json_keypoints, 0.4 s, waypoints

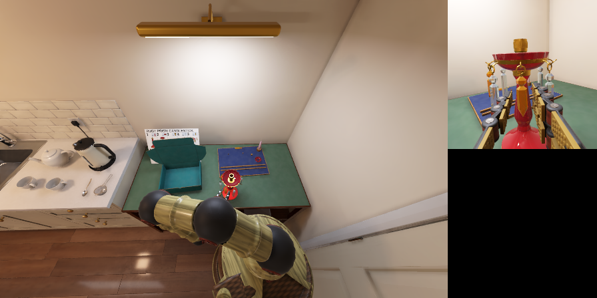R 390 17 162, 61 -79 0, -79 -61 0, 33. Base. Camera 47 168 1080, 58 -24 -78, -38 -93 0
{"arm": {"points": [316.7, 112.0, 161.4, 411.1, 33.2, 161.7, 369.1, 0.8, 161.9]}, "base": [0.0, 0.0, 0.000]}

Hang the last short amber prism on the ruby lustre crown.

{"arm": {"points": [310.8, 142.5, 173.2, 401.1, 59.2, 172.0, 357.6, 28.8, 172.7]}}
